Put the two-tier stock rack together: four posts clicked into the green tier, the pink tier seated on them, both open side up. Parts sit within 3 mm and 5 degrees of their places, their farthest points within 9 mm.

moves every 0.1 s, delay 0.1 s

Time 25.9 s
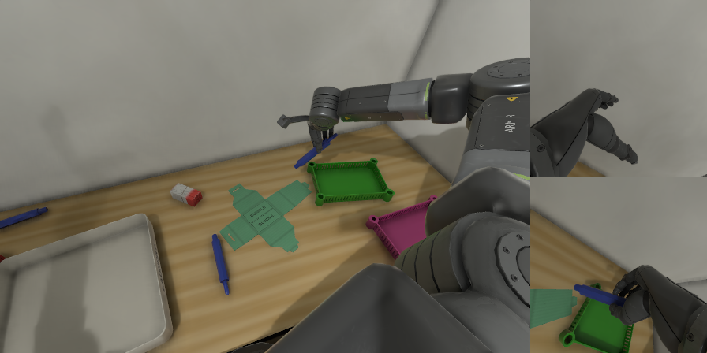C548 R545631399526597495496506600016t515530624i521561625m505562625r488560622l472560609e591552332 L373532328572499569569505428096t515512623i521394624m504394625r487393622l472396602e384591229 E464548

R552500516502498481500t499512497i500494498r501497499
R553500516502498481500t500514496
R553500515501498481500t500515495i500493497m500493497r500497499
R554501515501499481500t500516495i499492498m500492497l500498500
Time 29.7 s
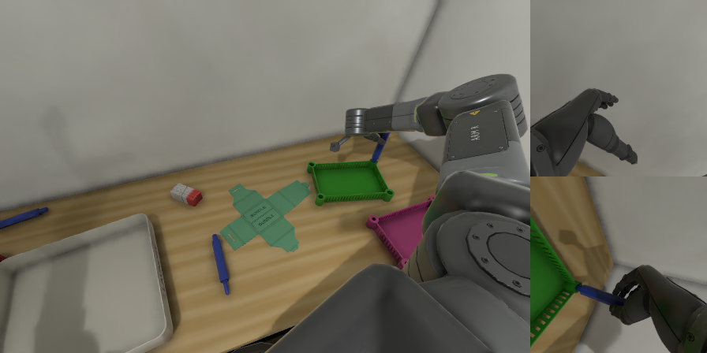C548 R599639416579562499495508600015t515530624i521560625m504561625r487558622l472558609e586560335 L373532328572499569569505428096t515512623i521394624m504394625r487393622l472396602e385591229 E464548

R501504499
R501505498
R501506498
hold
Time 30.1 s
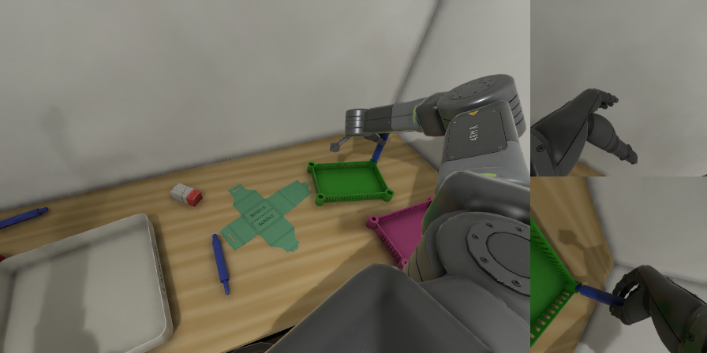C548 R599639417579562499496508600015t514530624i521560625m504561625r487558622l472558609e586560335 L373532328572499569569505428096t515512623i521394624m504394625r487393622l472396602e385591229 E464548

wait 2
R501503499
R501501500
R502501500
R502502500
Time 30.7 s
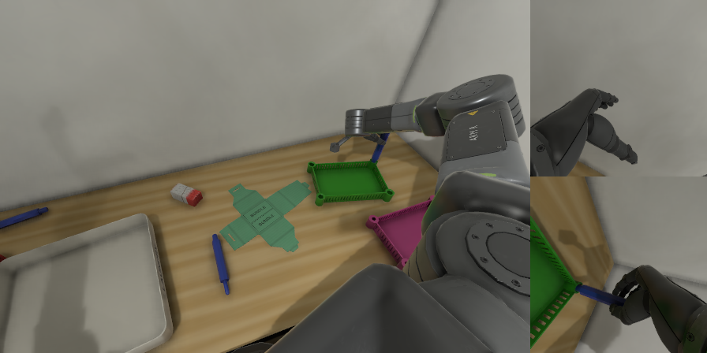C548 R599639417579562499495508600016t515530624i521560625m504561625r487558622l472558609e586560335 L373532328572499569569504428096t515512623i521394624m504394625r487393622l472396602e385591229 E464548

R501503499
R500504499
R500505498
R500506498
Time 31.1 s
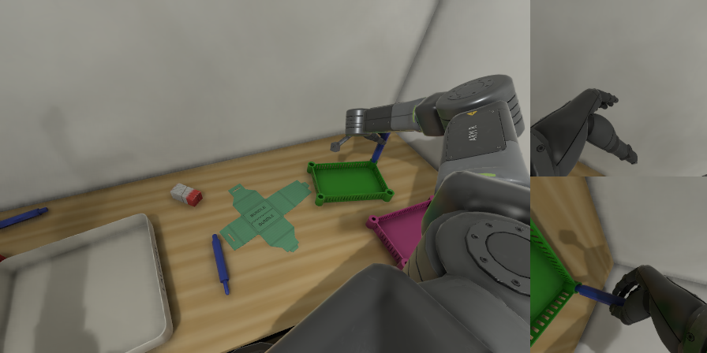C548 R599639417579562499496508600015t514530624i521560625m504561625r487559622l472558609e586560335 L373532328572499569569505428096t515512623i521394624m504394625r487393622l472396602e385591229 E464548

Rt503517495i499495499r501497499
hold
R501506499
hold
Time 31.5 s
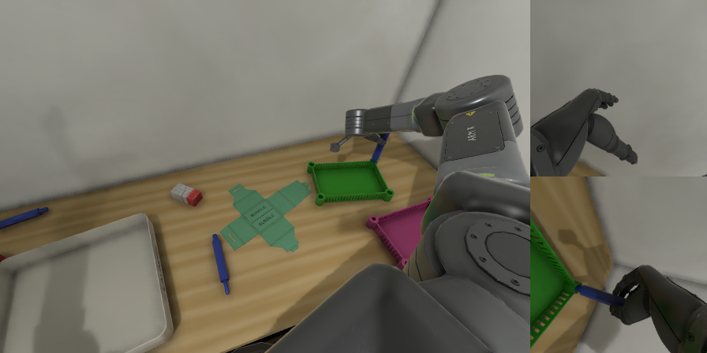C548 R599640417579562499496507600016t514530624i521560625m504561625r487559622l472558609e586560335 L373532328572499569569505428096t515512623i521394624m504394625r487393622l472396602e385591229 E464548

hold
R501506498t504528490i500489496m500490496r501495498
R501508498t506538482i500483493m500487494r501494497
R500510498t506538481m500486494
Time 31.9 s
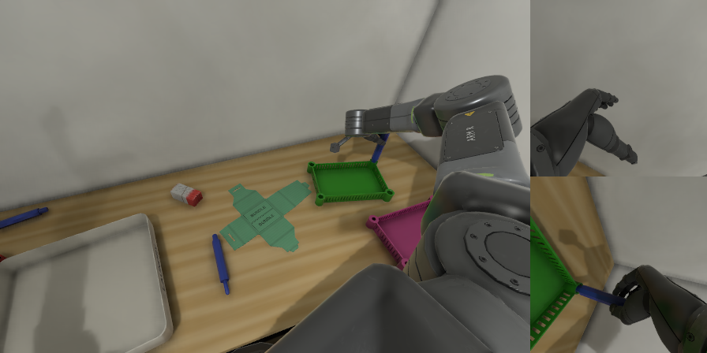C548 R599640417579562499496508600015t514531624i521560625m504561625r487559622l472558609e585560335 L373532328572499569569505428096t515512623i521394624m504394625r487393622l472396602e385591229 E464548

R500512498t507539481i499482493m501485494l500499500
R501515498i498483493
R503517498t506539481i498481492m502487496r501495498
R503517498
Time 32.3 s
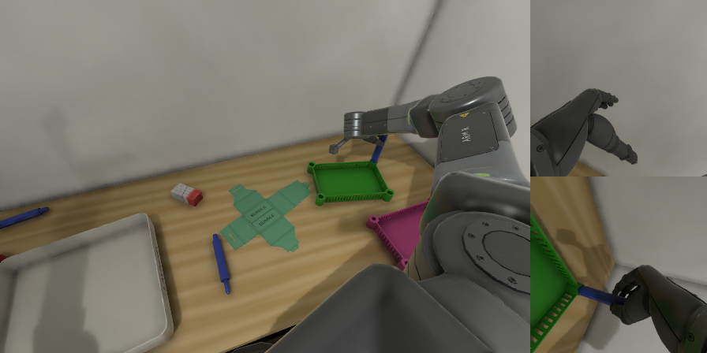C548 R599642418579561499496507600014t514532624i521559625m503562625r487559621l472557609e585561337 L373532328572499569569505428096t515512623i521394624m504394625r487393622l472396602e385591230 E464548

R503515498
hold
hold
hold
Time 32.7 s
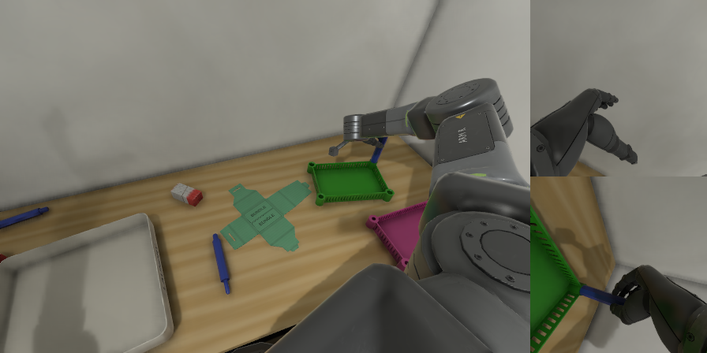C548 R599643418579561499496507600014t514531624i522559625m504561625r487559622l472557609e584562337 L373532328572499569569505428096t515512623i521394624m504394625r487393622l472396602e385591230 E464548

hold
R502505500t504530487i498486494m500490496r501496499
R502500499t501511497i499495498m500497499r500499500
R502498500t500499500i500501500m500501500r500501500l500501500
R501498500t499499500i501501500r500502500l500502500
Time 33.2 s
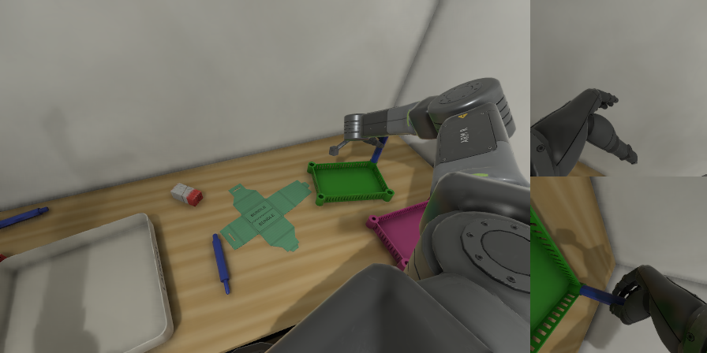C548 R599643417579562499496507600015t515531624i521559625m504561625r488559622l472557609e584562336 L373532328572499569569505428096t515512623i521394624m504394625r487393622l472396602e385591229 E464548

Rt499499500i501502500m500502500r500503500l500503500
Rt499499499i500502500m500503500r500503500l500503500
Rt499496499i500506500m500506500r500507500l500507500
R500499498t500491500i499511501m500509500r500510500l500512500
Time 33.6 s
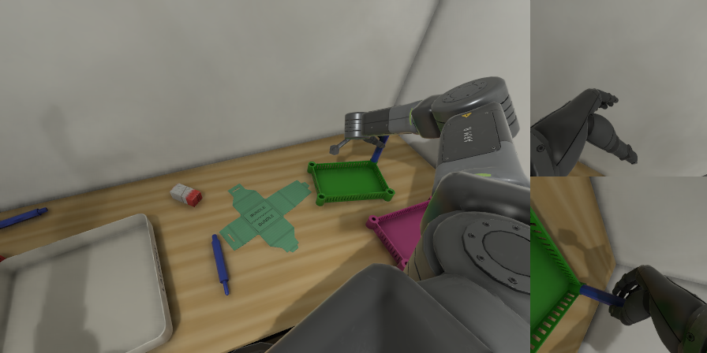C548 R599642417579562499495508600020t514528624i522562625m504564626r487562622l472560609e585561335 L373532327572499569569505428096t515512623i521394624m504394625r487393622l472396602e384591229 E464548

Rt501493501r500510500
Rl501510500
hold
R498499499t500499500i500502500m500502500r500502500l500505500
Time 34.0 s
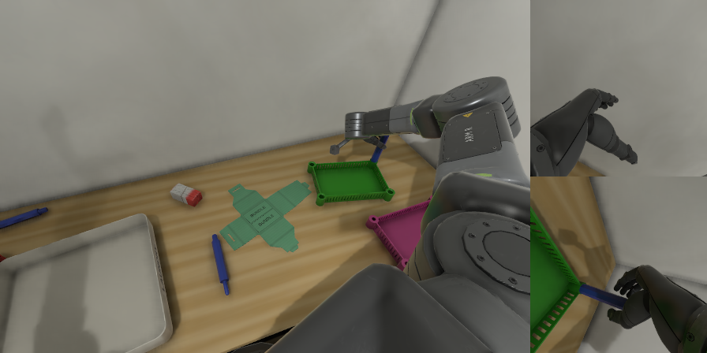C548 R599642416579562499495508600037t515520625i521572626m504572626r487573622l472572609e585561335 L373532327572499569569505428096t515512623i521394624m504394625r487393622l472396602e384591229 E464548

R494498499
R488496498
R482494497
R476494494501502501500
